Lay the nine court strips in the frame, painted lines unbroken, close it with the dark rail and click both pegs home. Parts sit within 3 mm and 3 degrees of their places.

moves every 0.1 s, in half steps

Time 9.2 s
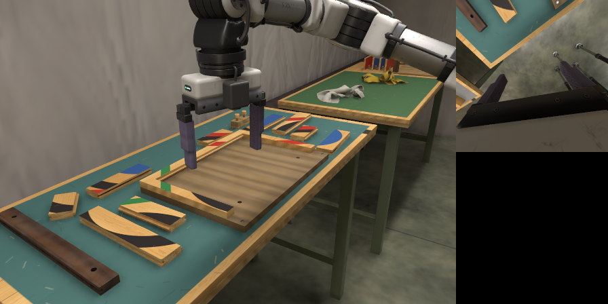C523 R497558384500600500583500555110e560515446

hold
B503499503
B512497509
B525494518
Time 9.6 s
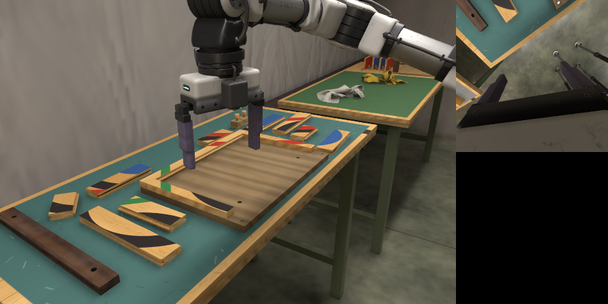C523 R496558383500600500582500557110e558515447

B538492528
B549490536
B558488543
B564487547
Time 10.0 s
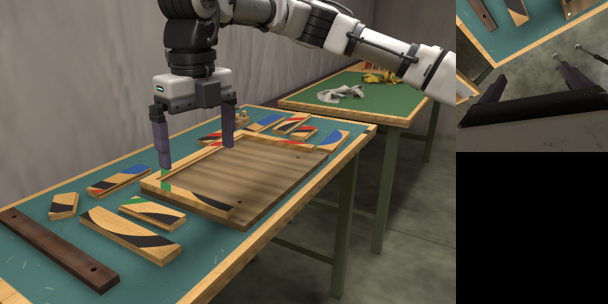C523 R485558385500600500576500565110e543515453

B568487550
B568487550
B566487549
B561488545
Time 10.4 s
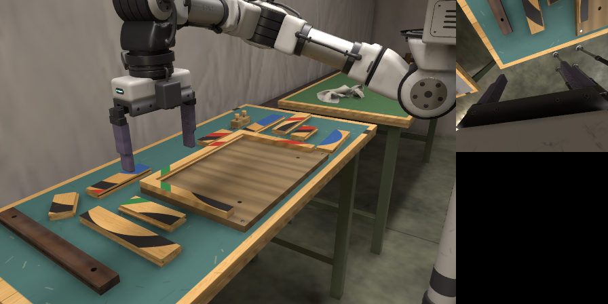C523 R470558385500600500566500575110e518515461

B554489540
B544491533
B532493525
B519496515
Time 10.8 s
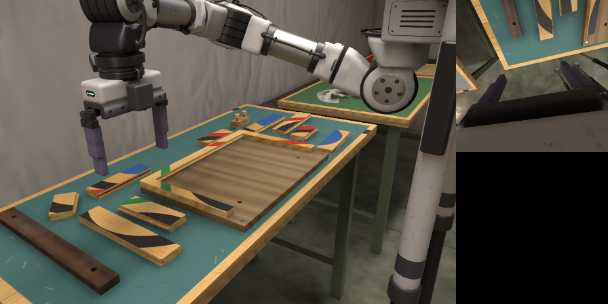C523 R460558384500600500560500580110e500515464

hold
hold
hold
hold
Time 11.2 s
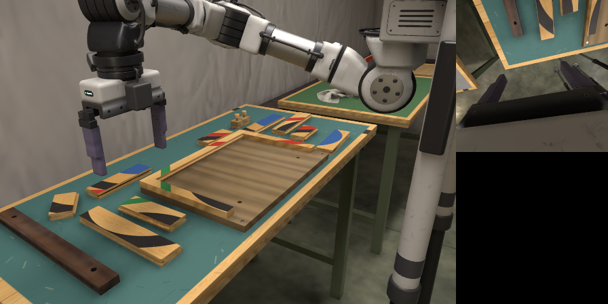C523 R461558383500600500559500581110e498515464

hold
hold
hold
R509504521500504500462
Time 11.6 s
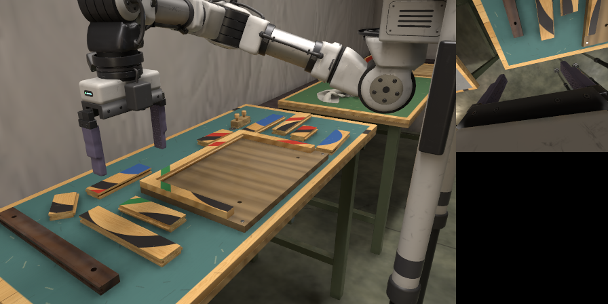C523 R460558384500600500559500581110e498515464

R521510546500510500500
R536518580500516500500
R546524603500520500500
R552528619500524500500
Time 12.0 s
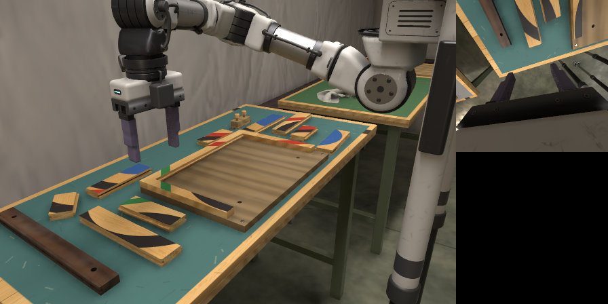C523 R468562400500600500568500573072e503515479

R554528622499524498500
R555528624501524497500
R556528626501524497500
R556528626502526499500
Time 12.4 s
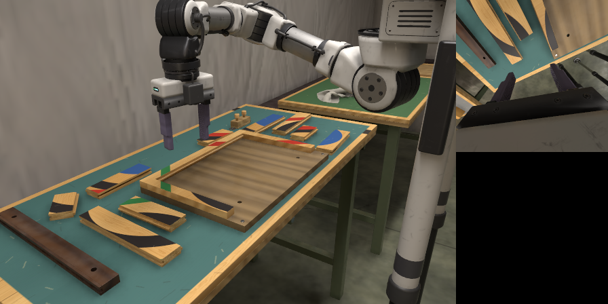C523 R479568425500600500580500561072e518518502

R556528626500526500500
R557528623500524500500
R555528624501524497500
R555528624501526497500
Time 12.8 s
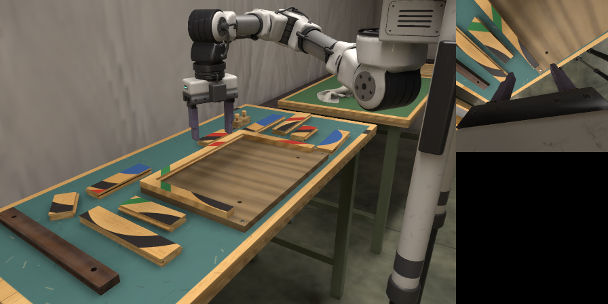C523 R490573450500600499589500546072e541522521

R555528624502526499500
R555528624502524499500
R555528624502524499500
R555528624500524500500
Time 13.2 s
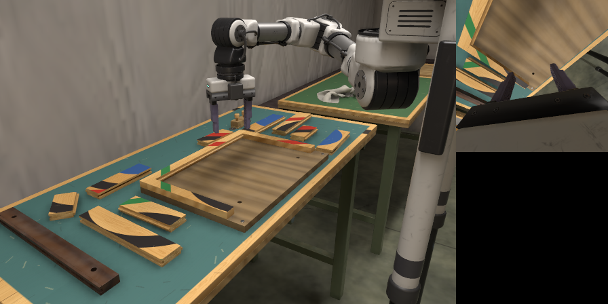C523 R501579475500600500596500530072e568528531

R557528623500524500500
R555526624502524499500
R554526622502526499500
R554528622502526499500
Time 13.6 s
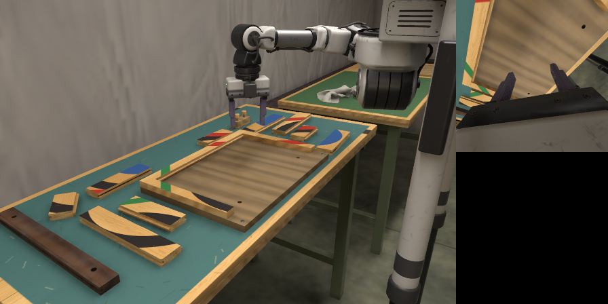C523 R513585500500600499599500513072e594535532

R555528624500524500500
R555528624502524499500
R555528624502524499500
R554528622502524499500
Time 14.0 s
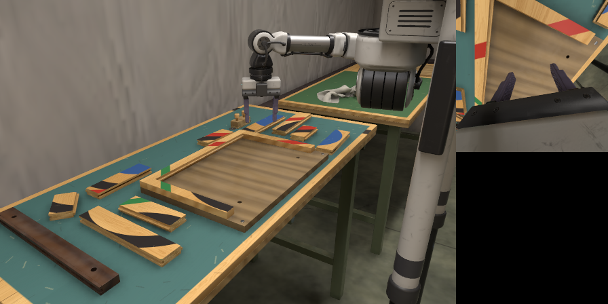C523 R524590525500600499600500496072e612539528

R555528624500526500500
R555528624502526499500
R555528624503524501500e530520487
R554528622503524501500e521522491
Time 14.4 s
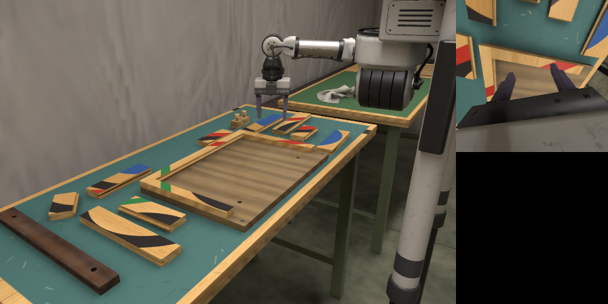C523 R535596550500600500598500479072e620543524

R554528622500524500500
R554528622500524500500
R552526623502524499500
R552526623502526499500
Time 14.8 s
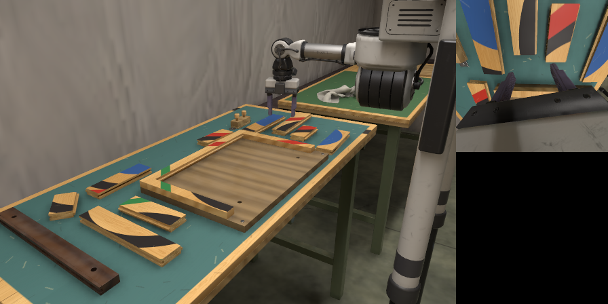C523 R547602574500600499593499462072e621546524

R552526623503524501500
R551528622503524501500
R546526613502522499500
R535520590502518499500
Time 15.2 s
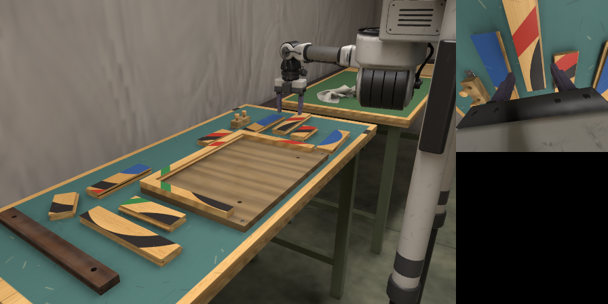C523 R557607598500600499585499447072e614547527

R523512561503512501500
R509504532503506501500
R500500512
hold
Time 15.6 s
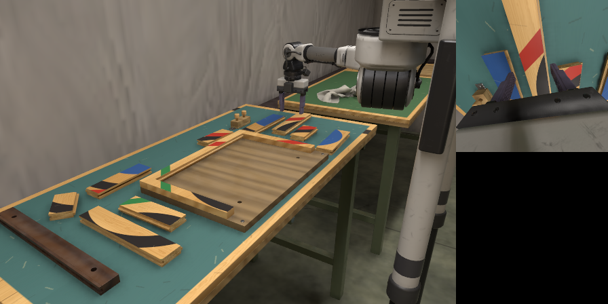C523 R560608603500600500583500444072e609548529

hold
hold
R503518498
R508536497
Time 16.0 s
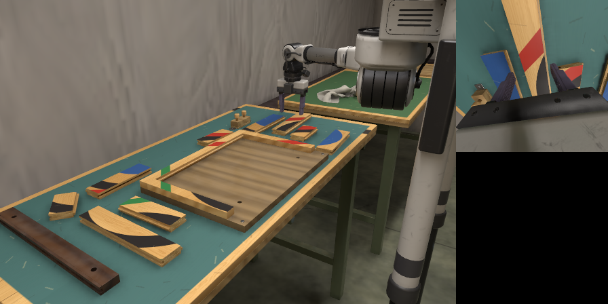C523 R560610603500600500583500444072e609548528

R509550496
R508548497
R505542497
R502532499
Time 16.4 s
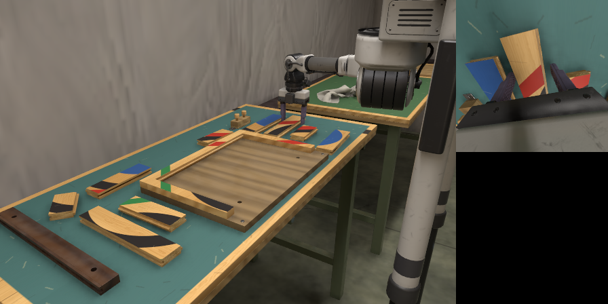C523 R561619603500600500583500444072e610553528

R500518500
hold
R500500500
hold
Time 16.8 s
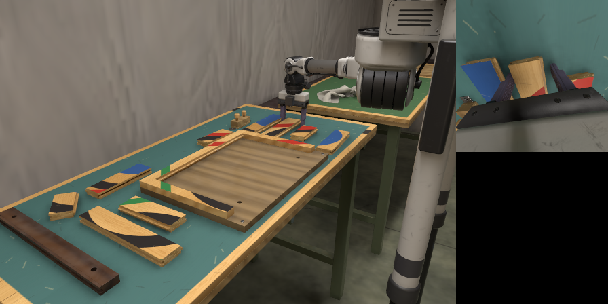C523 R561621603500600500583500444072e610554528

hold
R500484500
R499464498
R493446493500502500500
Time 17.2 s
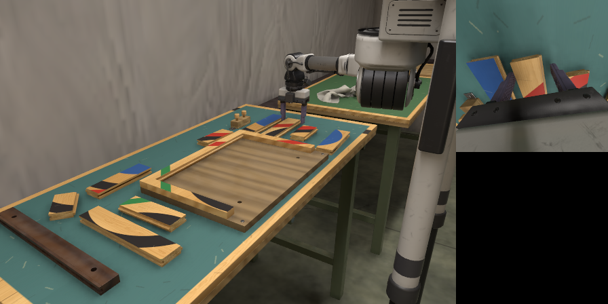C523 R561616602500600500583500444072e611552528

R484442479e511482498
R468456462e516488495
R458478444500502500500
R451492436
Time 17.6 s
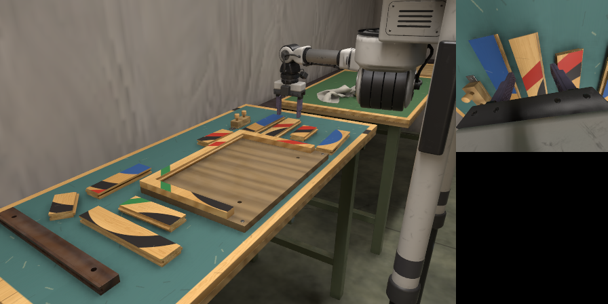C523 R555609594500600501582500443072e614549527

R451496436
R459498448
R472498461500502500500
R484500479
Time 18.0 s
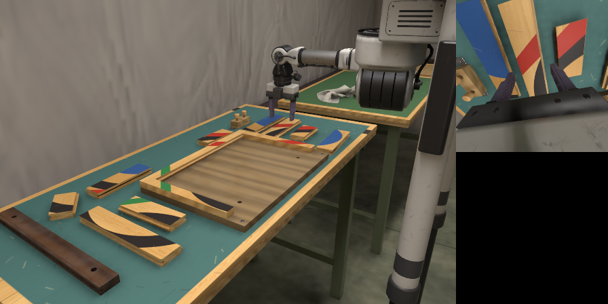C523 R547608584500600501581500442072e616549526

R495500492
hold
hold
hold
R498518501498498501500
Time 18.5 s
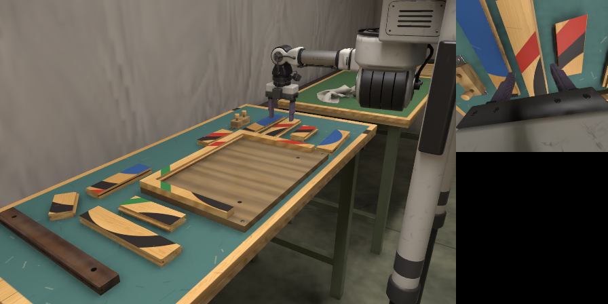C523 R547609584500600501581500442072e616549526

R497536499
R497548499
R497548499
R498540501
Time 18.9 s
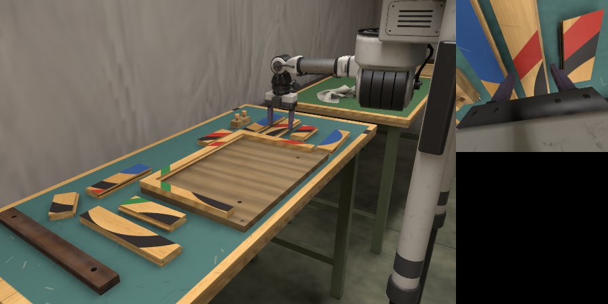C523 R546618584500600500582500443072e615553526

R500532500
R500518500
hold
hold
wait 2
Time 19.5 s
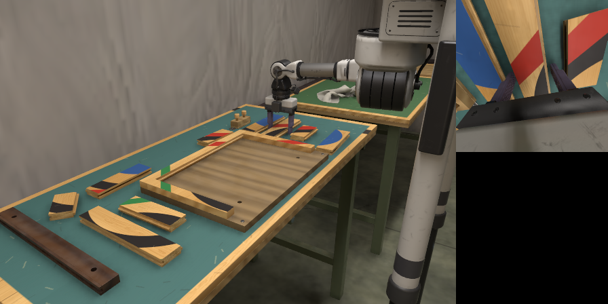C523 R546621584500600500582500443072e615555526

R500500500500500500460
R500500500500500500460
R500500500500500500460
hold
R500500500500500500460
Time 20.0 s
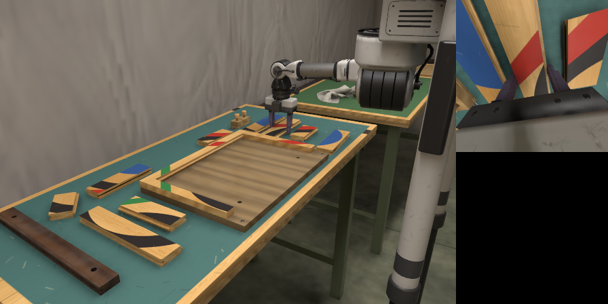C523 R546621584500600500582500443059e615555526

R500500500500500500490
R500488500500500500490
R500466500500500500490
R497440495
R491422487
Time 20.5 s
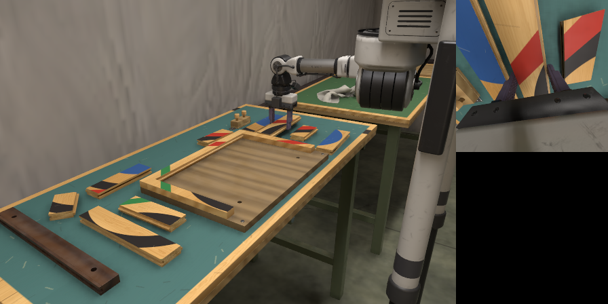C523 R546615584500600500582500443059e615552526

R475432466
R451460436
R431488409e491502504
R420498397e483510507
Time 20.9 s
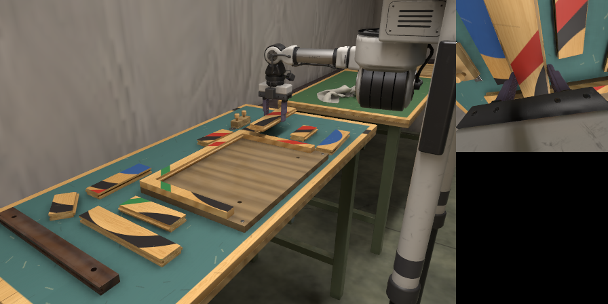C523 R538606572500600500582500443059e615548526

R417500392498502501500
R416500390
R416502390
R416502390
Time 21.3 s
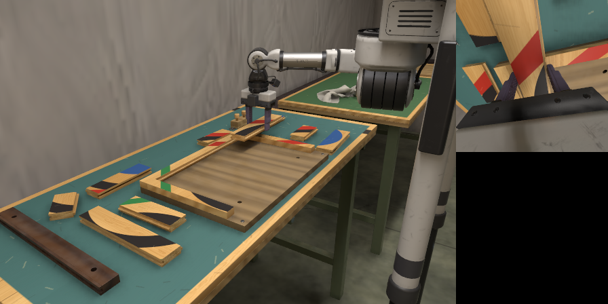C523 R521606550500600500581500442059e608549529

R417502392
R419502395500502500500e429512516
R432506411e434510512
R451512436e452512507
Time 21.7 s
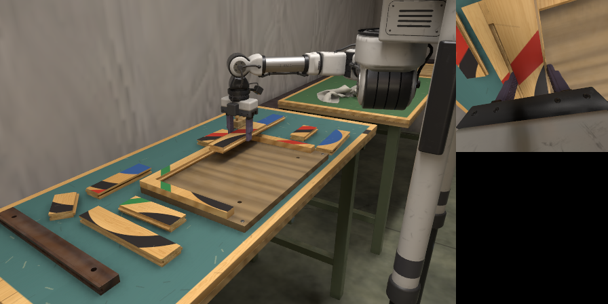C523 R505607530500600500581500441059e595550532

R474514464498500501500
R490508485
hold
hold
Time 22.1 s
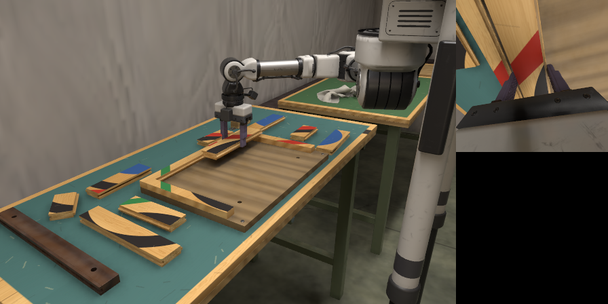C523 R501609525500600500581500441059e591552532

R498510504
R496520505
R498530504
R499528503
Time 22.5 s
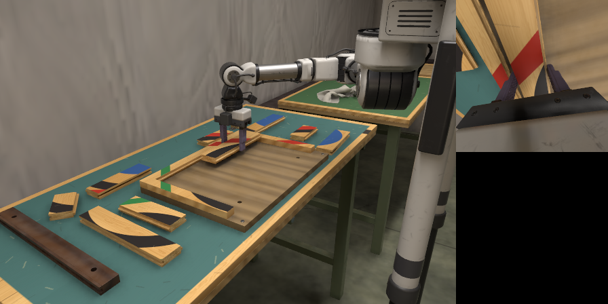C523 R501613526500600500581500441059e591553532

R502524503
R503516505
hold
hold
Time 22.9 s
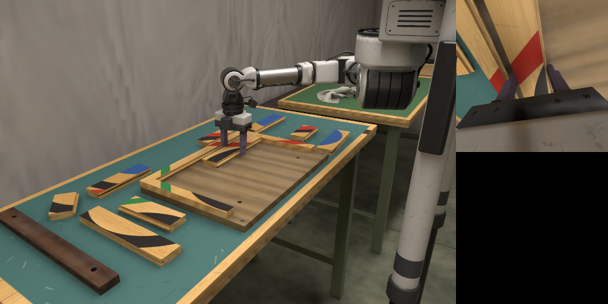C523 R501616526500600499581500441059e591555532

hold
R501500502502500499510
R501500502502500499509
hold
hold
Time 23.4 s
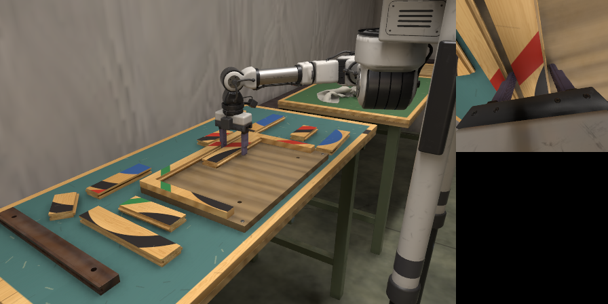C523 R501616527500600500581500441069e591555532

R500498500501500502500
R499496498504500507500
R499492498509500513500
R501490497515500519500
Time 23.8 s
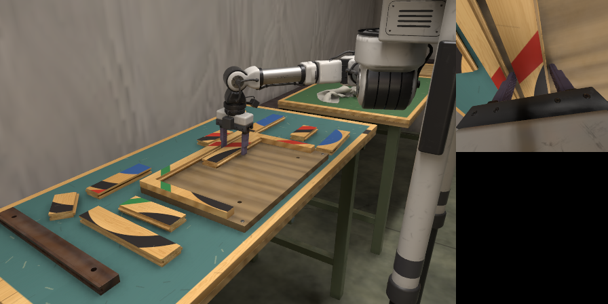C523 R501615526494600504581507441068e593555532

R502488499517500522500
R501488497517500522500
R497490502512500518500
R490494507507500510500
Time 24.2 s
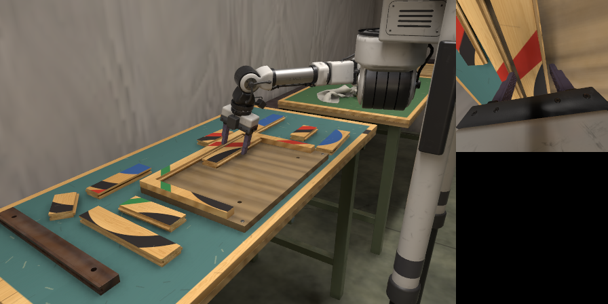C523 R501613527480597515578525443068e601556530

R483498514503500505500
R477500515
R478500517
R482500512
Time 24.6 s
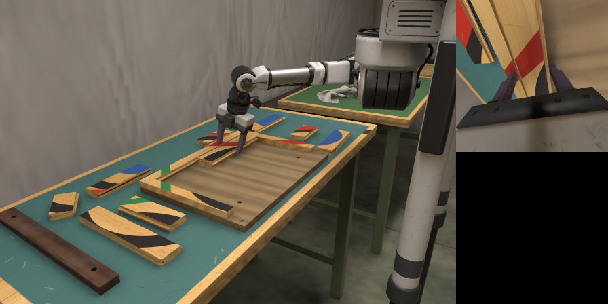C523 R497613529479597515578526443068e599556531

R488500510
hold
hold
hold
R507492496498500497503
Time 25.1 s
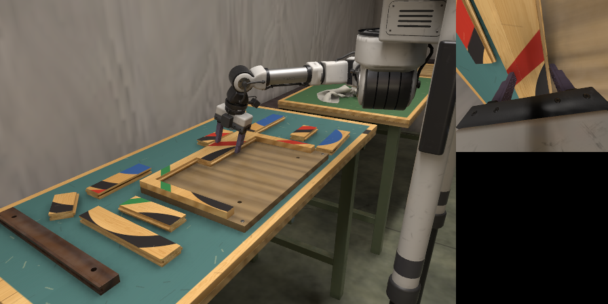C523 R496613530480597515578525443069e597555531

R514482488495500492500
R512466478486504483500
R498458468482512476500
R477468443484528479500
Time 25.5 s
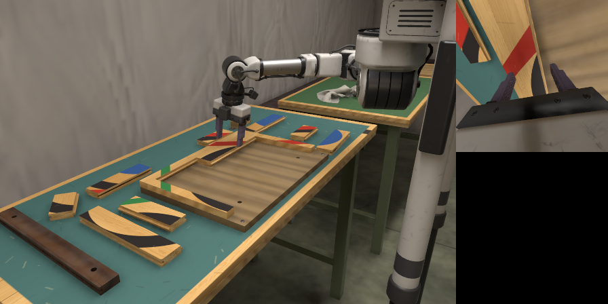C523 R497606525492599507577510437072e593551532

R457488416491542489500e418498506
R444500396496552498500e407514501
R438504388497558499500e397510496
R436504381497560499500e391508490
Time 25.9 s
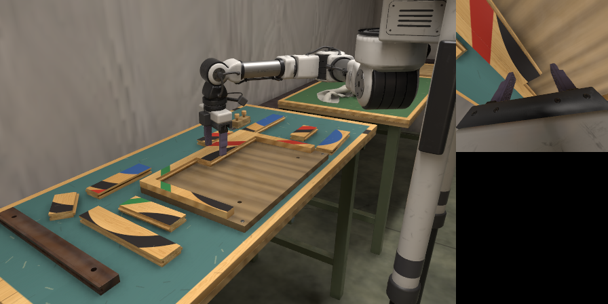C523 R486606504497600505549506413072e574551533

R435504383497560499500e385508482
R435504383497560499500e385510475
R436504384497560499500e383514464
R435504383496560501500e389514458
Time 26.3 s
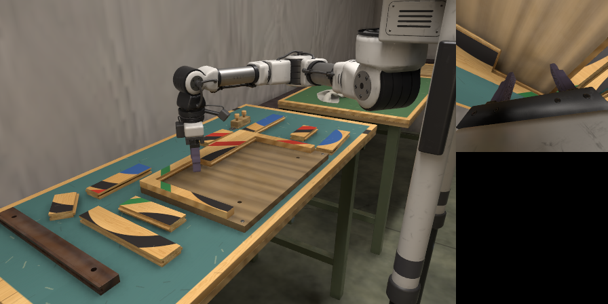C523 R473607481500600504510504401072e551553528

R435504383496560501500
R435506383497562502500
R436504384498560501500
R437504386497558502500
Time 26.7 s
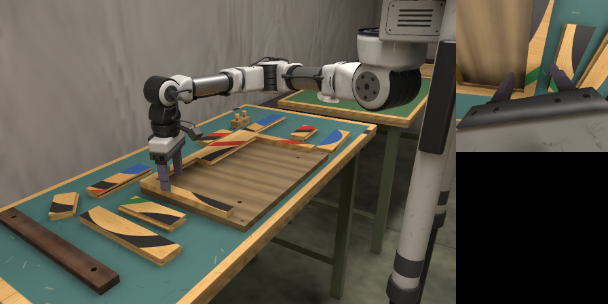C523 R460608457501600502469502405072e529555516

R441502393497554502500
R452502416497544502500
R468502444498530501500
R484502472498516501500
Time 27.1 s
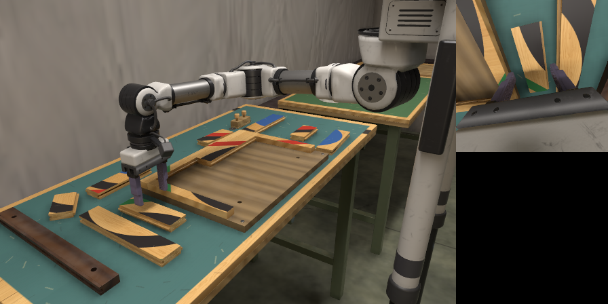C523 R451608442501600500444500417072e516555505

hold
hold
hold
R498518504
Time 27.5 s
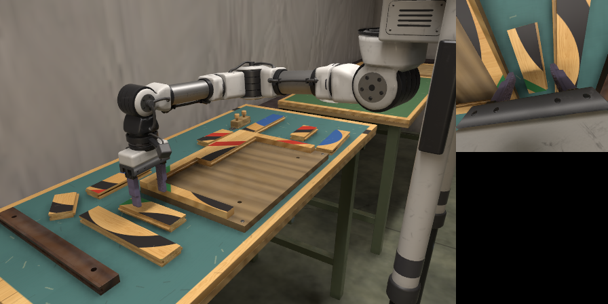C523 R451608441500600500443500418072e515555504

R496536505e506524501
R496548505
R498548504501500502500
R498542501
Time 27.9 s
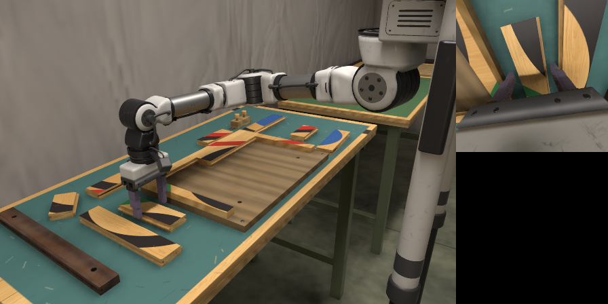C523 R450618442500600500443500418072e516560504

R500532500
R500518500
hold
hold
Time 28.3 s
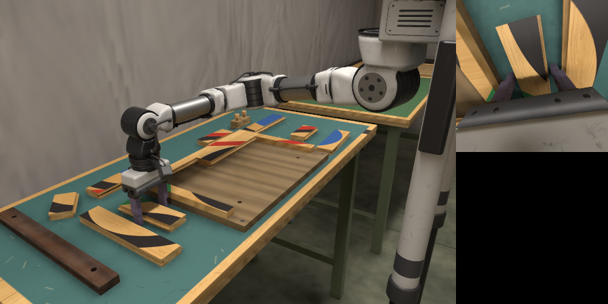C523 R450621442500600500443500418072e516562503

hold
R500498500500500500460
R500500500500500500460
R500500500500500500460
R500500500500500500460
R500500500500500500490
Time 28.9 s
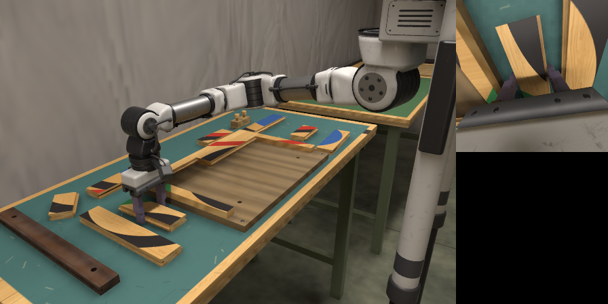C523 R450621442500600500443500418059e516562503

R500500500500500500490
R500490500500500500490
R500470500
R501444502500498500500
R503426505500494500500
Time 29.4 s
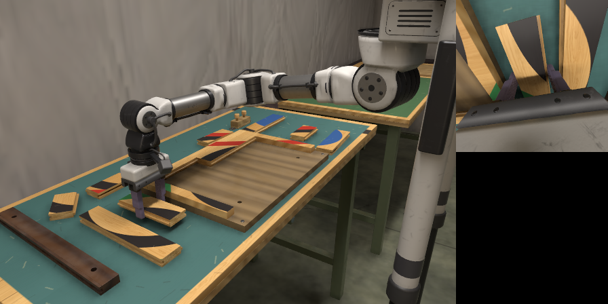C523 R450616442500600500444500417059e516559504

R510430515500482500500
R523456528500466500500
R533482543499450498500
R540496553500438500500e546502541
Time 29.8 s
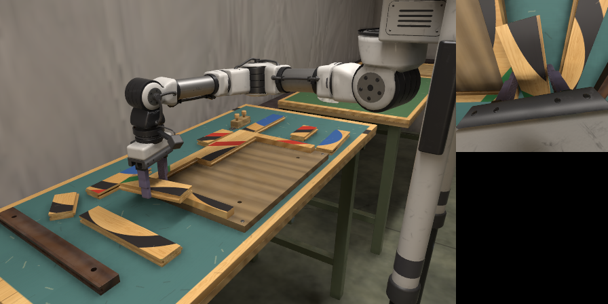C523 R454606447499600500463500407059e520554509

R546500559500430500500
R548502559500426500500
R548500562500426500500
R547502560500426500500
